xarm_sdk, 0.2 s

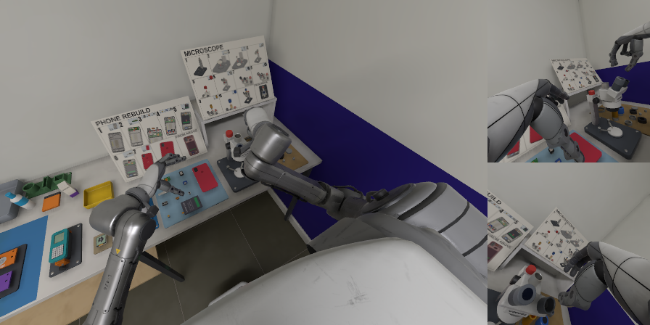R 554 -311 314, 45 -26 -85, 84 -21 51, 41, tips 14 22 134, 26 80 136, 7 80 135, -11 43 71. L 553 -30 222, 19 -66 -73, -80 33 -50, 104, tips 9 10 133, 25 -112 135, 7 -113 135, -11 -113 131. Base. Head -29 50. Camera 122 -38 741, 56 -31 -77, -49 -87 0
right.set_servo_cartesian([554.0, -310.8, 314.3, 149.3, 7.2, 71.7])
right.set_gripper_position(336)
right.move_thumb(13.9, 22.3, 134.4)
right.move_index(25.8, 79.6, 135.7)
right.move_middle(6.8, 79.5, 135.4)
right.move_ring(-10.7, 43.3, 71.4)
left.set_servo_cartesian([552.6, -30.4, 222.2, -145.4, -27.3, -130.3])
left.set_gripper_position(850)
left.move_thumb(8.8, 9.9, 133.1)
left.move_index(24.9, -112.5, 134.8)
left.move_middle(6.5, -112.5, 135.3)
left.move_ring(-11.4, -113.2, 131.3)
base.move(0.0, 0.0, 0.0)
head.move(-29.1, 50.0)

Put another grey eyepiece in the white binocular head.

right.set_servo_cartesian([580.5, -354.4, 305.5, 152.6, 10.9, 80.0])
right.set_gripper_position(334)
right.move_thumb(14.0, 22.2, 134.4)
right.move_index(25.8, 79.7, 135.7)
right.move_middle(6.8, 79.4, 135.3)
right.move_ring(-10.6, 43.3, 70.6)
left.set_servo_cartesian([552.3, -31.5, 222.4, -145.4, -27.3, -130.3])
head.move(-28.9, 50.0)
